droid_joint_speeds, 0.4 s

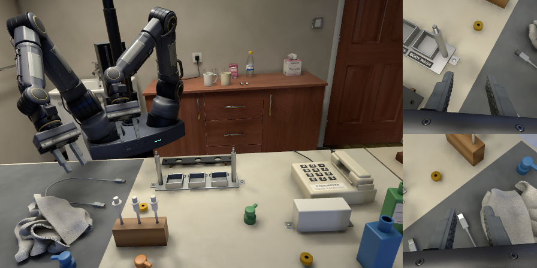R joints 6 9 -15 113 31 25 107, 498 -302 958, 60 25 -76, 38 -92 0, 35. L joints -49 38 9 105 112 -49 94, 418 -118 961, 62 -8 -78, -13 -99 0, 42. Torso joints 454. Base. Camera 1247 -303 1333, -79 44 -42, 51 86 -6

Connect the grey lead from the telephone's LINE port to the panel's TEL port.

[0.56, 0.12, 0.20, 0.25, 0.76, 0.09, -1.32, 0.68, -0.46, 0.60, -0.04, -0.45, 0.21, -0.53, 0.77, 0.60, 0.000, 0.000, 0.000, 0.000]
